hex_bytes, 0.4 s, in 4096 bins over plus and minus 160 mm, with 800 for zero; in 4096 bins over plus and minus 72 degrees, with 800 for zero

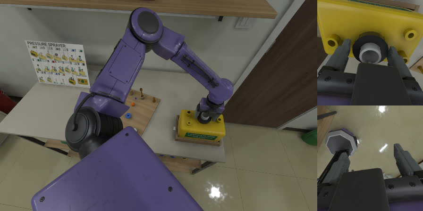R 652 282 -250, 0 100 0, 67 0 -74, 94. L 235 575 320, 0 100 0, -99 0 17, 78. Base. Head 48 56. Camera 747, 0 83 56, 100 0 0

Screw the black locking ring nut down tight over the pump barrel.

8008008008008008000007FF8098058028022CD2BC800800800800800
